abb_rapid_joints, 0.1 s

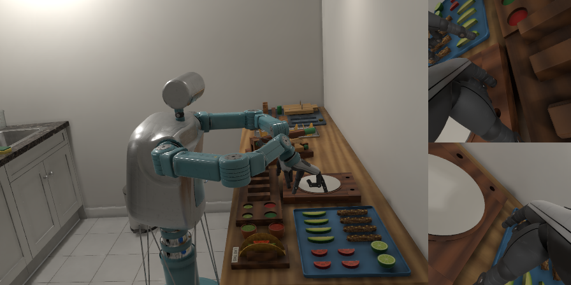R joints 104 36 -94 102 -123 73 -108, 598 -139 68, 0 0 -100, 100 -1 0, 71, tips 15 -12 123, 15 105 124, 6 43 75. L joints 96 21 -84 92 83 -71 4, 505 11 41, -10 22 -97, -37 90 24, 69, tips 15 13 123, 15 -100 125, 6 -44 75. Torso joints 227. Base. Camera 481 -1487 734, -16 94 -31, 99 13 -11
T_ROB_R: MoveAbsJ [104.5,36.0,-94.3,101.7,-123.4,73.3,-107.8], vmax, fine, tool0;
T_ROB_R: g_MoveTo 71.4;
T_ROB_R: Set_thumb [15.5,-12.1,123.1];
T_ROB_R: Set_index [15.4,105.4,123.5];
T_ROB_R: Set_middle [6.0,43.3,74.7];
T_ROB_L: MoveAbsJ [95.6,20.6,-83.8,92.2,83.4,-71.4,3.7], vmax, fine, tool0;
T_ROB_L: g_MoveTo 69.4;
T_ROB_L: Set_thumb [14.9,12.7,122.7];
T_ROB_L: Set_index [15.3,-99.5,125.3];
T_ROB_L: Set_middle [5.8,-44.0,74.9];
Set_torso [227.0];
Set_base [0.0,0.0,0.0];

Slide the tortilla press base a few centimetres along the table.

T_ROB_R: Set_thumb [15.3,-11.5,123.1];
T_ROB_R: Set_index [15.5,105.5,123.5];
T_ROB_R: Set_middle [6.5,43.4,74.6];
T_ROB_L: MoveAbsJ [96.6,20.9,-82.9,92.3,84.5,-72.6,3.5], vmax, fine, tool0;
T_ROB_L: g_MoveTo 72.9;
T_ROB_L: Set_thumb [15.4,12.4,122.9];
T_ROB_L: Set_index [15.4,-107.1,122.3];
T_ROB_L: Set_middle [5.8,-44.0,74.8];
Set_base [-0.1,0.0,0.0];
